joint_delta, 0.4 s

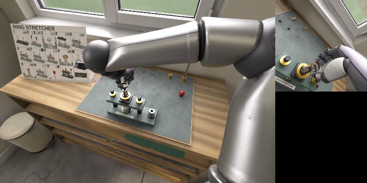R joints 140 23 62 108 98 88 -67, 465 -39 1000, 0 0 -100, 77 -64 0, 21, tips 13 23 104, 20 57 105, 5 56 105, -9 36 47. Torso joints 667. Base. Head -12 49. Camera 127 -18 1337, 65 -14 -75, -21 -98 0

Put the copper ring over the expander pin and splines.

R467498485529464478545485t500507498i499496499m500497499r500500500 B500500500
